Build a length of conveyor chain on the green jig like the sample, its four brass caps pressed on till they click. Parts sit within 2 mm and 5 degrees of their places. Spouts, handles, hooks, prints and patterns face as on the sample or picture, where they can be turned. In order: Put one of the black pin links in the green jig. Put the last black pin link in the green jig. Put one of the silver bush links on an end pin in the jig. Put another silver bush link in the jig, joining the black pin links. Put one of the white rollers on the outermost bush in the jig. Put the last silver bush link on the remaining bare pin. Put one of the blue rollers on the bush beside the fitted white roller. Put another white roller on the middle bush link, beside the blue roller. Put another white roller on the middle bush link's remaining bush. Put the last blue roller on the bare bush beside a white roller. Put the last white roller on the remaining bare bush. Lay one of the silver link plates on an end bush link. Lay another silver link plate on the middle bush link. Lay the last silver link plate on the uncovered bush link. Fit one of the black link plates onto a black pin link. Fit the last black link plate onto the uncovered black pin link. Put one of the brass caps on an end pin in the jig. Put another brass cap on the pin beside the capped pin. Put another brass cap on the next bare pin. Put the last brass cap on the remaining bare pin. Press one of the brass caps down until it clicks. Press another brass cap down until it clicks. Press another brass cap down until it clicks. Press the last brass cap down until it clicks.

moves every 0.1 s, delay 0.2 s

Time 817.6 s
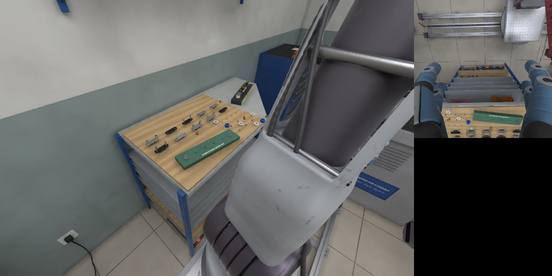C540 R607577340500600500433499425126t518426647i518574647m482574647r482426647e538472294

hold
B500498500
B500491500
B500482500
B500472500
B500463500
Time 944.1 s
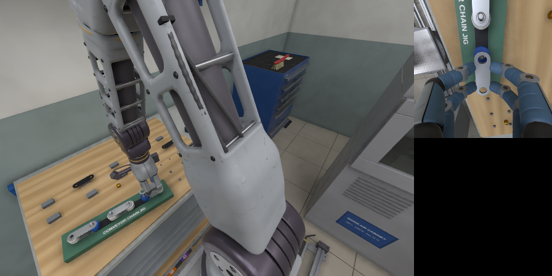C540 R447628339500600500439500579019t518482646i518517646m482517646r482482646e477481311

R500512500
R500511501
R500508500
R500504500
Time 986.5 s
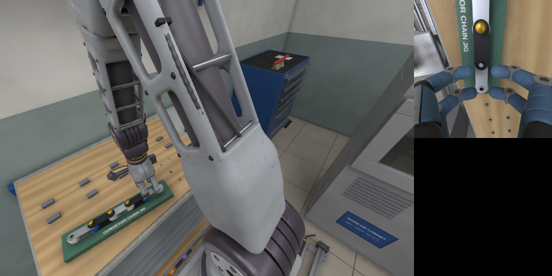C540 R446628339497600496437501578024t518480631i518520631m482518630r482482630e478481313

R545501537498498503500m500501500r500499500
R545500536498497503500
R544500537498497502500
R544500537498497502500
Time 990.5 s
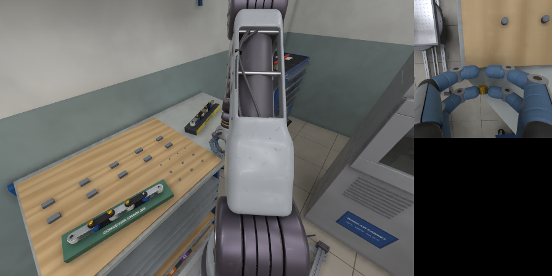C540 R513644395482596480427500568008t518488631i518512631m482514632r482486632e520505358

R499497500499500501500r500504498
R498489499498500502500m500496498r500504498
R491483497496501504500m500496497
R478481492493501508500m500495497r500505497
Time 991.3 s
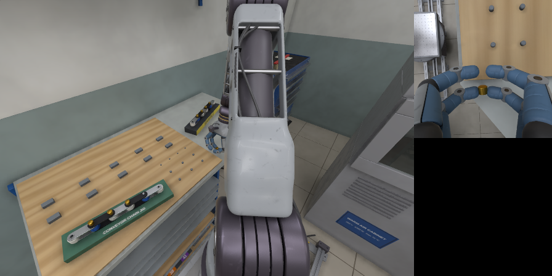C540 R504636392471591471427499569008t518488631i518512631m482513631r482486631e519502356

R456499484489502512500m500495497
R455501483488502512500
R455502483488501512500
R455502483489501512500r500507497
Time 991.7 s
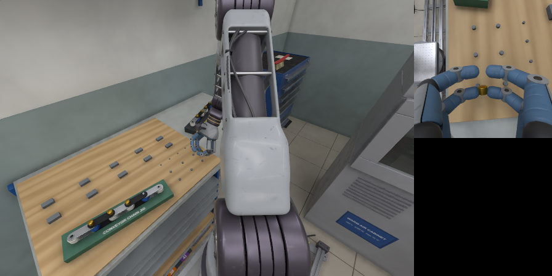C540 R485634385456580459430498571008t518488631i518512631m482513631r482486631e513505359

R456502482489502512500
R456502482489502512500m500494498
R455502483488502512500m500494497r500507497
R455503483488501512500
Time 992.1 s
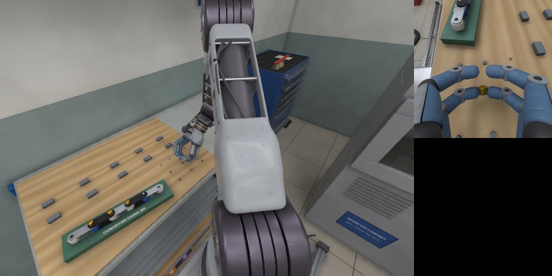C540 R463634376441561447432498573008t518488631i518512631m482513631r482487631e503515365

R456505483489501512500m500493497r500507497
R456507482489502511500
R462509484490501510500
R473511489492501508500r500508496
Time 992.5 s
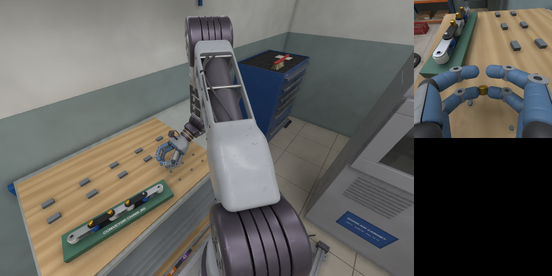C540 R446635370433543440433499574008t518488631i518512631m482513631r482487631e496522369

R486510495495501505500m500493497
R495505498m500492497
R499501500
Rr500508496
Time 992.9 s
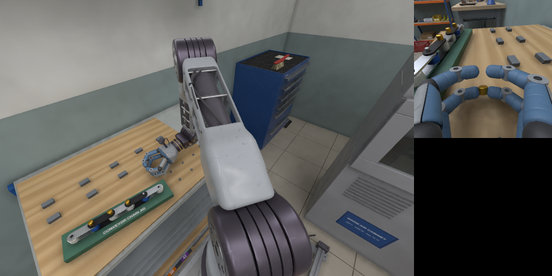C540 R433638365428528436434500575008t518488631i518512631m482513631r482487631e488533372

hold
R500501500m500492496
R500504500r500509496
R500507500
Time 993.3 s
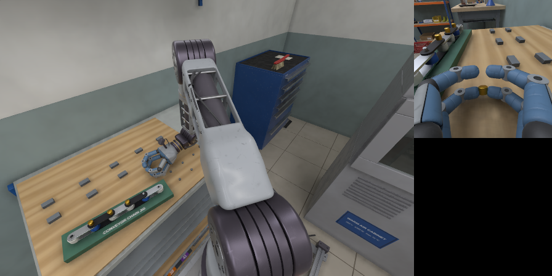C540 R433639365428528436434500575008t518488631i518512631m482513631r482487631e487534372

R500507500m500491496
R500505500
hold
Rm500491495r500509495
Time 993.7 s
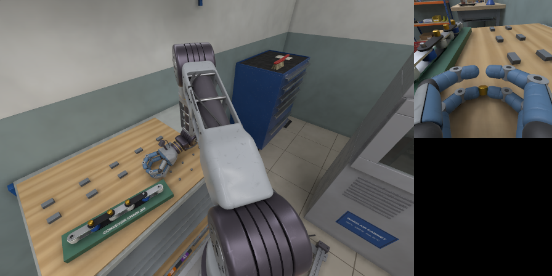C540 R433641365428528436434500575008t518488631i518512631m482513631r482487631e487536373

hold
hold
Rt500498500i500503500m500494496r500507496
R501500500t500494500i500506500m500498496r500502496
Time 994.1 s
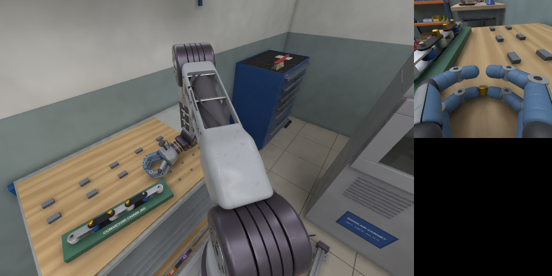C540 R433641365428528437434500575008t518488631i518512631m482513631r482487631e487536373

Rt500492500i500508500m500501496r500499496
Rm500502497r500497497
R500499500m500503499r500497498
R500497500m500504500r500496500
R500492500500500499500m500504502r500496502
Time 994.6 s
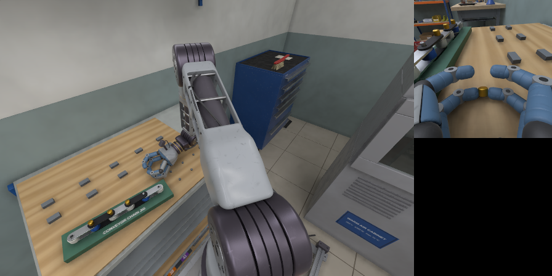C540 R433641365428528437434500575023t518480631i518519631m482514628r482485628e487536373

R500487500502500498500m500504503r500496503
R501488501505500494500
R501492502508500490500
R502495502510500488500
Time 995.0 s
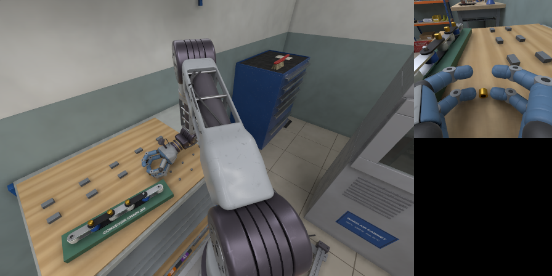C540 R433637365429531437434500575025t518479631i518520631m482519630r482481629e487529370

R503496503511500487500
R504497503511500486500
R504497503512501485500
R504497504513501485500
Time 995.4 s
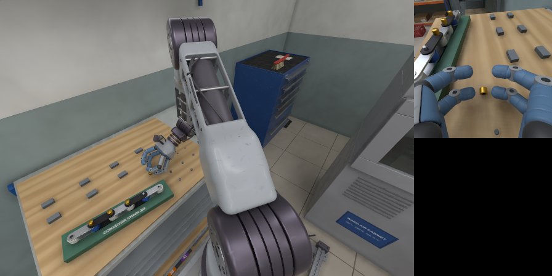C540 R434636366434549442434501575025t518479631i518520631m482520630r482480630e487520365

R504498503513500484500
R504499504513500484500
R503500503513501485500
R503501502512501485500
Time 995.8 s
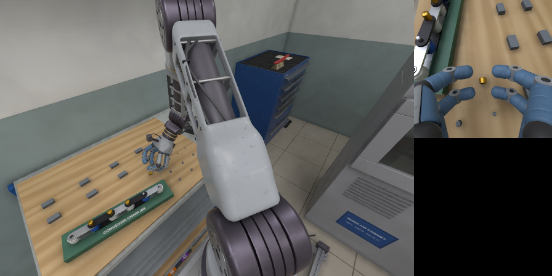C540 R436636367447571454435502576025t518479631i518520631m482520630r482480630e485508355

R502503502512501485500
R501503501512501486500
R500503500511500488500
R499503500510500489500
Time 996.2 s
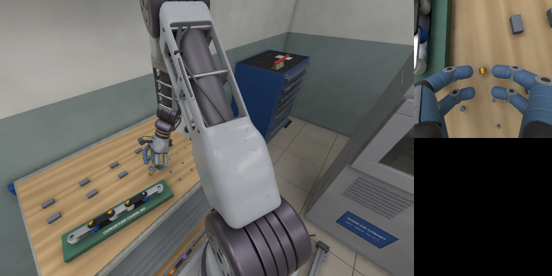C540 R438637369465588469437502577025t518479631i518520631m482520630r482480630e481500346

R500504500509501490500
R500504500508501490500
R499503500508500491500
R498503499507500492500
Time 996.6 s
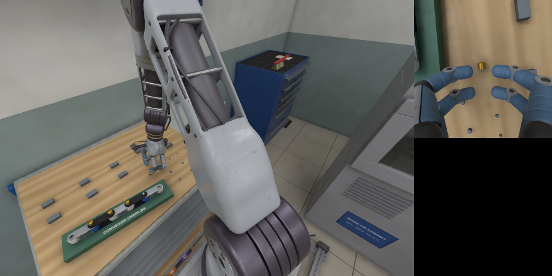C540 R439639369480596483438501578025t518479631i518520631m482520630r482480630e476497340

R499502499507501493500
R499503500506501494500
R499502499505500495500
R499502499504500495500
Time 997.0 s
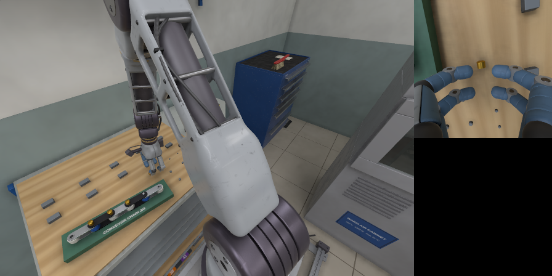C540 R439640369492599493439500579025t518479631i518520631m482520630r482480630e472497336

R499501499503500496500
hold
hold
hold
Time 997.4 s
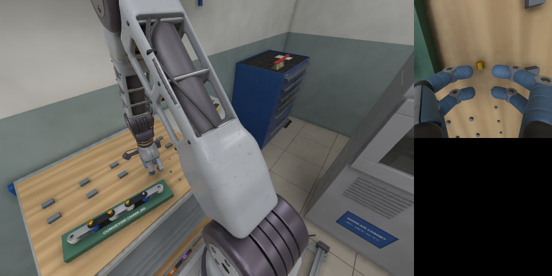C540 R439641369499600500439500579025t518479631i518520631m482520630r482480630e469497334

R496501496500499500500
R492503491500497500500
R488505486500495500500
R486506485500493500500
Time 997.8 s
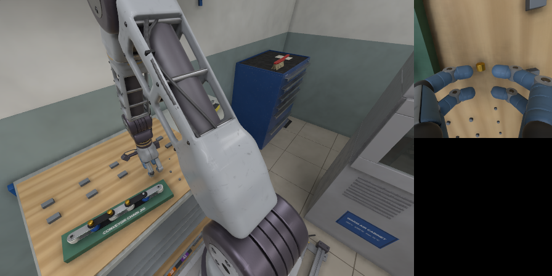C540 R438642368500600500438500578025t518479631i518520631m482520630r482480630e468497333

R490509489500494500500
R495511495500496500500t500503500i500498500m500498500r500501501
R499510499500498500500t500507500i500495500m500495500r500504501
R499508500500499500500i500495500r500505500
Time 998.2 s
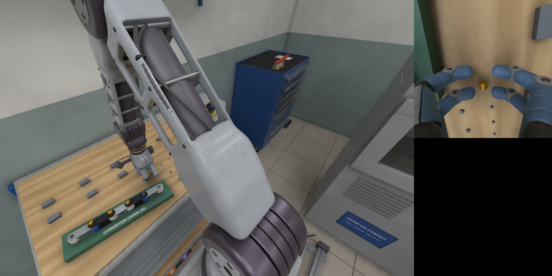C540 R433645363500600500432500573025t518479631i518520631m482520630r482480630e464498331

R500505500i500495500m500495500r500505500
Rt500503500i500496500m500496500r500505500
Rt500499499i500497499m500497499r500503499
Rt500501498i500495497m500495497r500506497
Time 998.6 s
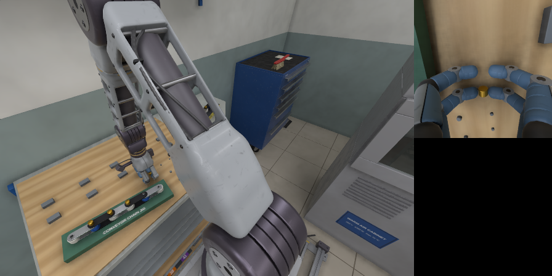C540 R433648363500600500430500572013t518486631i518515631m482515630r482485631e462501333

Rt500501498i500495497m500495497
Rt500503499i500495498m500494497r500506497
Rr500506497
hold
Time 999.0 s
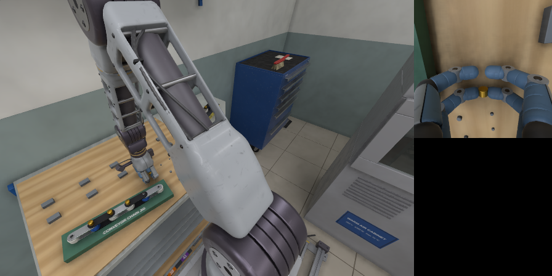C540 R433648363500600500431500572007t518487629i518510628m482513630r482487630e462501333

hold
R501499500496500503500t500499502i500505503m500499501r500501501
R501498501493500507500
R502496502490500511500m500499501
R502496501487500513500m500498500r500502500
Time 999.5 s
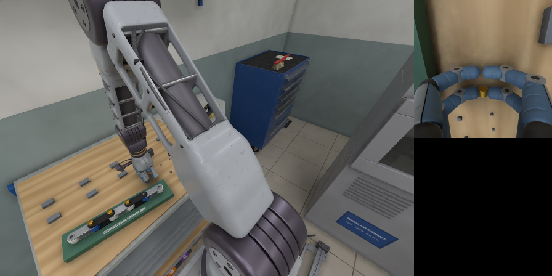C540 R433648363498600498430501572003t518489629i518508628m482513630r482486630e463501334

R502496502486500513500r500503499
R501497502486500514500m500497499
R501496501487501514500
R501497501487501514500
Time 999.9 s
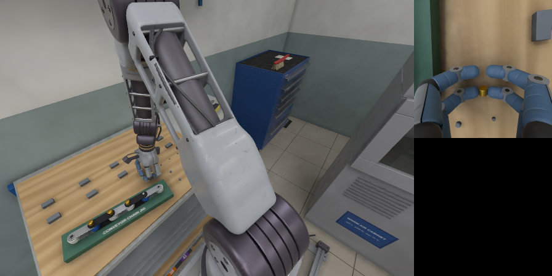C540 R433646363481596481431501572009t518488631i518513631m482514632r482486632e469502340

R501497501486500514500m500497499r500504498
R502498502486500515500
R503498502487500514500m500496498
R502498502487500514500r500504498
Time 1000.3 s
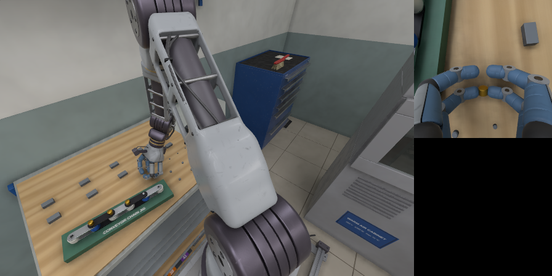C540 R433644363462585463431500572009t518488631i518513631m482514632r482486632e476506349

R502499502486500514500
R502500502486501514500
R502500501486501514500m500495498
R502499501487500514500r500504497
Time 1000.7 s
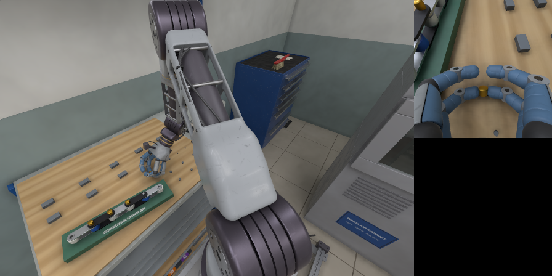C540 R433642364446567448431500572009t518488631i518513631m482514631r482487631e481515360

R502500502487500514500m500495497r500505497
R502500502487501514500
R502501502488501512500
R501500501490500510500
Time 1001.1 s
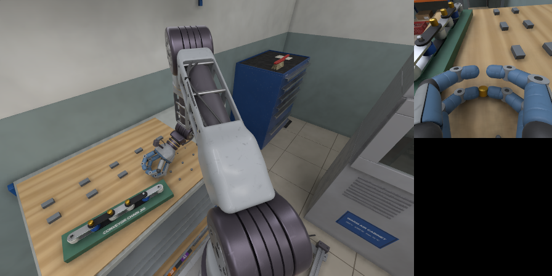C540 R434641364434543438431500573009t518488631i518513631m482513631r482487631e485527369

R501502500495500506500
R500503500t500498500i500502500m500497498r500503498
Rt500494500i500505500m500501498r500499498
R500502500t500492500i500508500m500504498r500495498
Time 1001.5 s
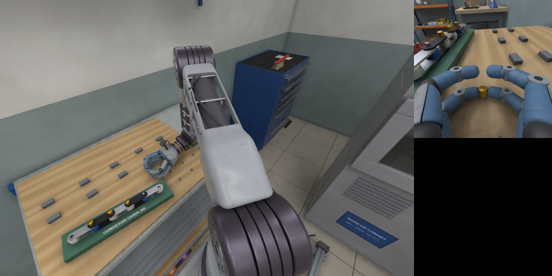C540 R434641365429524434432500573009t518488631i518513631m482513631r482487631e487538374

Ri500506500m500506498r500494498
Rm500506499r500494499
Rm500507501r500495501
Rm500506502r500496502
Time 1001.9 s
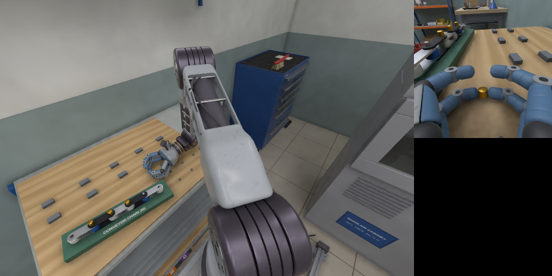C540 R434641365429524434432500573023t518480631i518520631m482516628r482483628e487538374

Rr500496502
Rm500505503
Rr500497502
hold
Rm500504503r500498502
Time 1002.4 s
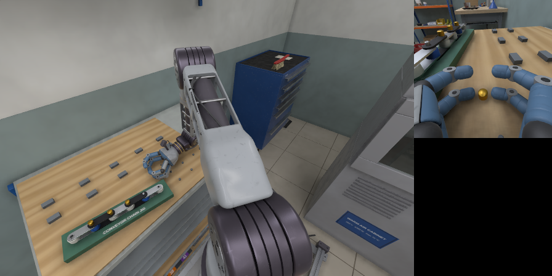C540 R434641365429524434432500573025t518479631i518520631m482520629r482479630e487538374

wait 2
R499495499500500499500
R499489499502500498500r500499501
R500488500505499494500m500500501r500501501
R502492502509499491500m500498499r500502500
R503495503511500489500m500497499r500502499
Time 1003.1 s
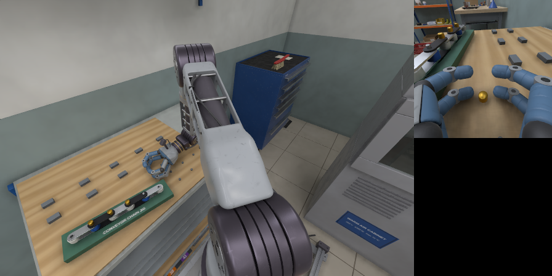C540 R434639365429526434432500573025t518479631i518520631m482524632r482477631e488535373

R504496504512500488500
R504496503513500487500
R504496503514500486500
R504497504514499485500
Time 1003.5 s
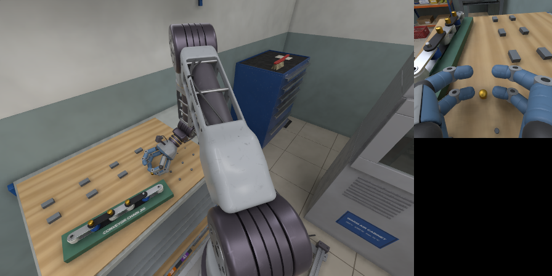C540 R435637366435546439432499573025t518479631i518520631m482521631r482479631e487523367

R504497505514499485500
R503498504514499485500
R503499504514500486500
R503500503514500486500
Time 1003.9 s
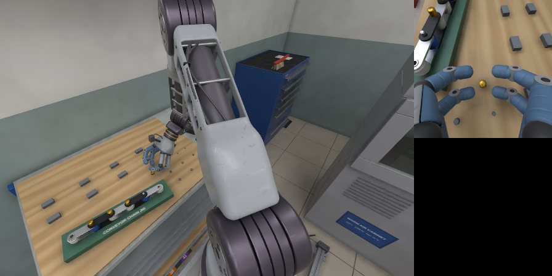C540 R437636368447569451431499572025t518479631i518520631m482521631r482479631e485510357

R503500503514499486500
R503502502513499486500
R502503502512500487500
R501503501511500489500
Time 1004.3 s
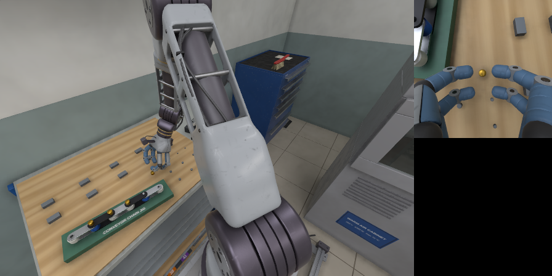C540 R440637370466589468430499572025t518479631i518520631m482521631r482479631e481500346

R500503501510499490500
R500504500509499490500
R499504500509500491500
R499503500508500492500
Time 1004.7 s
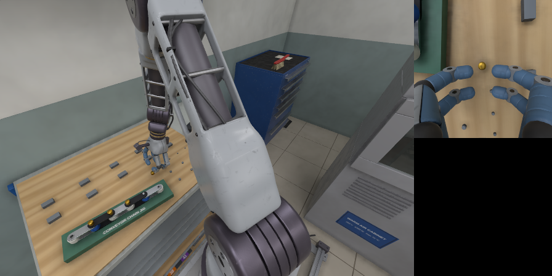C540 R441639370480596481430499571025t518479631i518520631m482521631r482479631e477498341

R499503500507500493500
R499503499506500493500
R499502499505500494500
R499502499505500496500
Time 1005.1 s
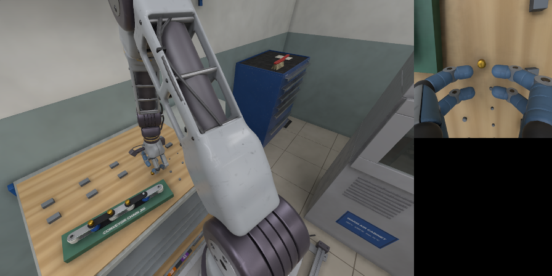C540 R441640371492599493430500571025t518479631i518520631m482521631r482479631e473497337

R499502500504499497500
hold
hold
hold
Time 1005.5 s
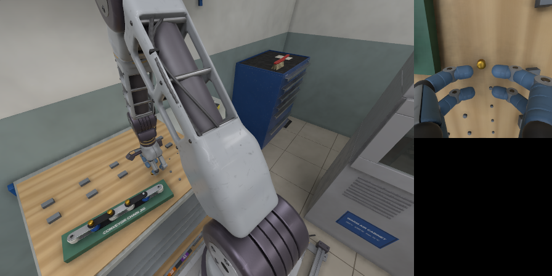C540 R441641371499600500429500571025t518479631i518520631m482521631r482479631e470497335

R500507499500500499500
R501514498t500501500i500498500m500498500r500502500
R500516499t500505500i500495500m500494500r500505500
R501513499i500495500
